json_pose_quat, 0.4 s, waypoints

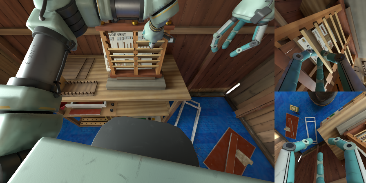R 486 -261 385, 0 -1 -100, 82 58 -1, 49, tips 0 -33 147, 28 16 147, -28 16 147. L 636 25 324, 68 13 -72, -71 -13 -69, 12, tips 0 9 147, 13 -9 146, -13 -9 146. Base. Camera 100 10 561, 60 10 -80, 16 -99 0
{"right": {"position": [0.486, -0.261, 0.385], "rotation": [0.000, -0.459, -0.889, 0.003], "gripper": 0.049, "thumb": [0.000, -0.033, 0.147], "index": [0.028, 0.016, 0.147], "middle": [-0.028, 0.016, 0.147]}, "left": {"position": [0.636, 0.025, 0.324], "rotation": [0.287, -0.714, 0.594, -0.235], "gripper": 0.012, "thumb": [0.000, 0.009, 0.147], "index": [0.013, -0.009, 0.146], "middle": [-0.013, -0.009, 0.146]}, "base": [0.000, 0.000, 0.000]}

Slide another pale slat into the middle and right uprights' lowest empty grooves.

{"right": {"index": [0.029, 0.015, 0.147], "middle": [-0.028, 0.015, 0.147]}, "left": {"position": [0.638, 0.026, 0.322], "rotation": [0.287, -0.714, 0.593, -0.235], "gripper": 0.000, "thumb": [0.000, 0.007, 0.145], "index": [0.012, -0.007, 0.145], "middle": [-0.013, -0.007, 0.145]}}
